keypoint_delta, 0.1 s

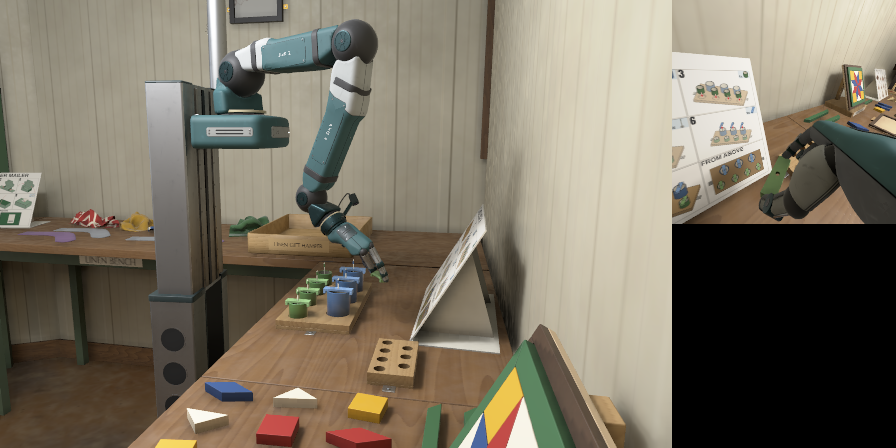R 97 311 1137, 51 84 17, 33 0 -94, 36, tips 15 12 124, 15 82 125, 6 45 63. Base. Camera 456, 0 17 99, 100 0 0

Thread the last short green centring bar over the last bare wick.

R480501549497500498494501529t500511499i501489499 B500500500
